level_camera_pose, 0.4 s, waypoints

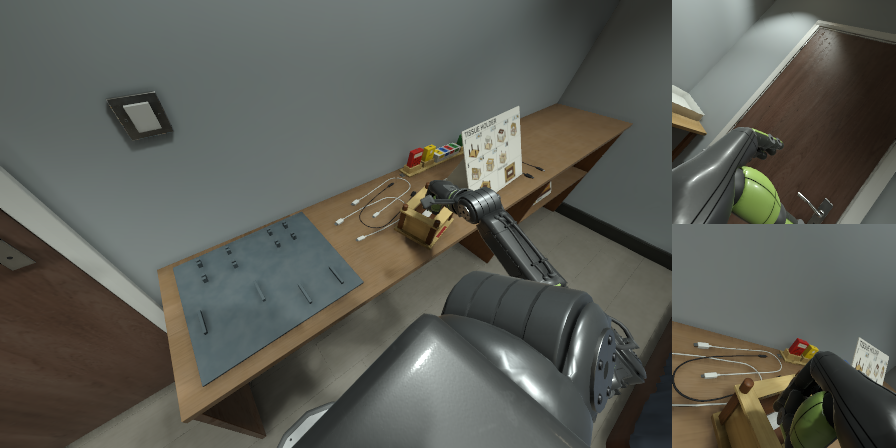R 276 483 556, -9 93 35, 1 -35 94, 0, tips 21 44 80, 17 46 124, 6 43 75, -10 40 67, -23 38 60. L -487 245 -181, -24 0 97, 92 33 23, 96, tips 15 12 123, 21 -106 124, 4 -106 125, -13 -107 122, -28 -104 102. Base. Head -40 45. Camera 633, 0 71 70, 100 0 0
R569621389491593535501465594000t500500500i500500500m500500500r500500500l500500500 L378561205476500597592533523096t500500500i500500500m500500500r500500500l500500500 B500500500 E500500

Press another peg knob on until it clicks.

R558623398491594533501466594000i499502500r500499501
